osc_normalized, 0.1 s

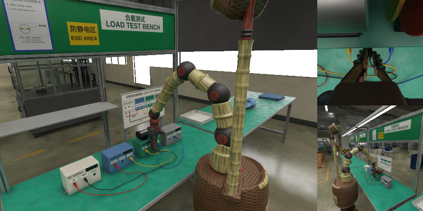R 558 -143 73, 4 -2 -100, -32 -95 0, 11. Base. Camera -71 951 785, 45 -85 -29, -89 -46 -3

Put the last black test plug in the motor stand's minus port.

[0.016, -0.009, 0.007, 0.000, 0.000, 0.000, 1.00, 0.000, 0.000, 0.000]
